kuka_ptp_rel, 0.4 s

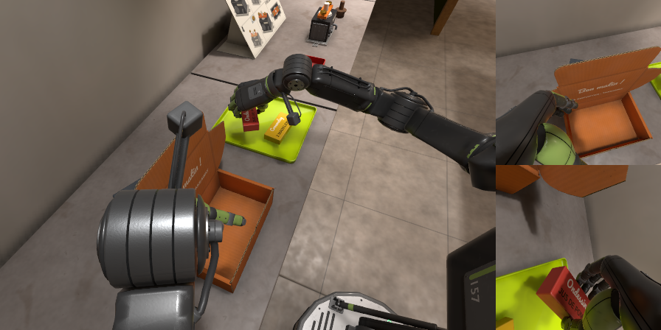R joints 56 50 -38 87 48 -69 -21, 621 -386 112, 27 -43 -86, 84 54 -1, 42, tips 16 16 124, 21 73 126, 4 73 125, -13 68 122, -28 69 110. L joints 91 26 -58 90 -99 95 -99, 510 26 272, -26 -49 -83, -93 -9 35, 96, tips 15 12 123, 21 -106 124, 4 -106 125, -13 -107 122, -28 -104 102. Torso joints 385. Base. Camera 367 166 645, 26 -55 -79, -91 -41 -2

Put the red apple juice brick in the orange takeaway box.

R: PTP_REL {A1 -2.07, A2 2.47, A3 -0.26, A4 13.93, A5 9.95, A6 -0.79, A7 -4.75}
R: GRIP(27.3)
L: PTP_REL {A1 -13.54, A2 4.25, A3 11.17, A4 -3.02, A5 15.04, A6 -10.29, A7 13.94}
